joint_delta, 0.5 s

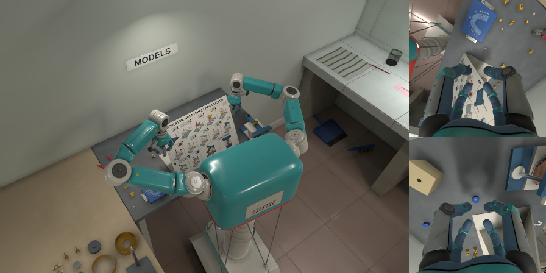R joints 80 51 -61 88 94 -95 -81, 511 -201 90, -5 9 -99, -70 70 10, 34, tips 0 -24 123, 24 0 123, 0 24 123, -24 0 123. L joints 119 93 -86 129 -56 93 144, 311 302 229, 0 0 -100, 12 99 0, 34, tips 0 23 123, 24 0 123, 0 -24 123, -23 0 124. Torso joints 374. Base. Camera -627 569 1474, 57 -30 -77, -45 -89 2

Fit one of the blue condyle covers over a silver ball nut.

R478488501488483519315501i500500500m500500500r500500500 L500500500500500500500499t500499500i500500500m500500500r500500500 B500500500
